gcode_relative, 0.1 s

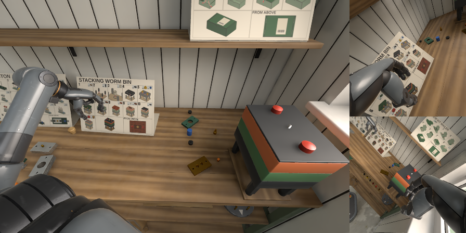R 290 -319 439, 1 0 -100, 77 64 1, 24, tips 16 26 124, 25 67 124, 6 67 125, -13 40 66. L 355 588 213, 0 -2 -100, -99 14 -1, 54, tips 17 -11 123, 27 -82 125, 6 -82 125, -13 -40 67. Base. Head 30 42. Camera 122 42 615, 64 37 -67, 50 -87 0

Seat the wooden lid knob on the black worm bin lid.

T1 G91 G1 X0.0 Y0.0 Z0.0 A0.0 B0.0 C0.0 S24.0
T2 G91 G1 X-5.8 Y26.2 Z-12.7 A0.1 B0.0 C3.6 S54.7
